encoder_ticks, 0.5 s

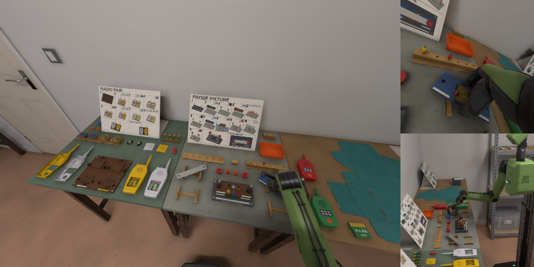R joints 4 25 100 -77 44, 494 -359 22, 0 0 -100, 77 -64 0, 54, tips 14 13 124, 24 82 125, 6 82 125, -10 43 55. Torso joints 719. Base. Camera 132 2 699, 73 2 -69, 2 -100 0
2095,2331,3190,1176,2551,54,14,13,124,24,82,125,6,82,125,-10,43,55,719,0,0,2048

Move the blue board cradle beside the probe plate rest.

2093,2332,3190,1178,2553,70,14,4,124,24,90,126,6,90,126,-10,41,60,719,0,0,2048
